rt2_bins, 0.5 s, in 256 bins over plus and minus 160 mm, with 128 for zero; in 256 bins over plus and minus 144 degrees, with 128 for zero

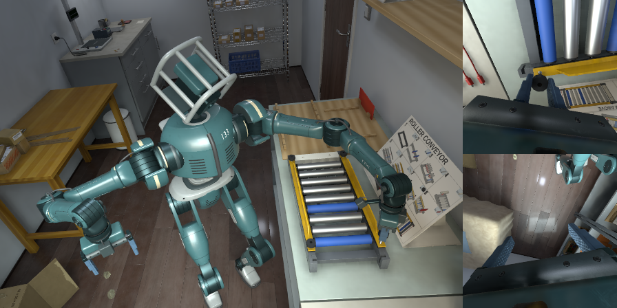R 279 -420 202, 0 0 -100, 0 100 0, 110. L 601 343 117, 1 0 -100, -60 80 0, 29. Base. Camera 964 -299 972, -73 32 -61, 48 87 -12

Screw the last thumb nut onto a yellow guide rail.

0 128 128 128 128 128 128 0 127 128 108 128 128 128 253 128 128 128
